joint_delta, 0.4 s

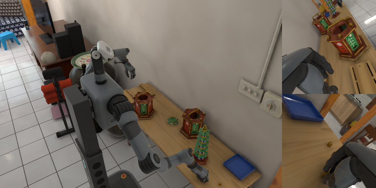R joints -6 61 -39 89 2 -56 112, 426 -516 23, 2 -4 -100, 50 -86 5, 5, tips 17 36 123, 24 58 124, 6 58 124, -13 40 60. L joints 48 79 -64 54 138 -75 -97, 517 539 225, 0 0 -100, -34 94 0, 27, tips 17 -25 123, 25 -68 125, 6 -68 125, -13 -40 67. Torso joints 780. Base. Camera -307 -1063 1345, 40 70 -59, 85 -53 -4

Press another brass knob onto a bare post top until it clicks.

R469575536610551452494495t502512496i500495498m500494497r500501498 L500500500500500500500499t500501500i500500500m500500500r500500500 B500500500
